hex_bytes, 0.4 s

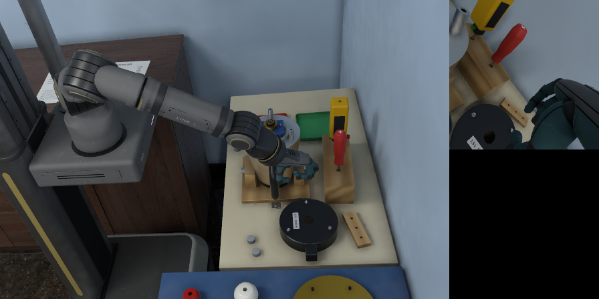R 64 794 744, 0 100 0, 99 0 12, 18, tips 14 18 91, 14 60 91, 6 36 62. Base. Camera 952, -9 67 74, 99 13 0

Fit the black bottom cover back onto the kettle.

51D857A3A80A7F471FC7D800800800800800800800800800800800800
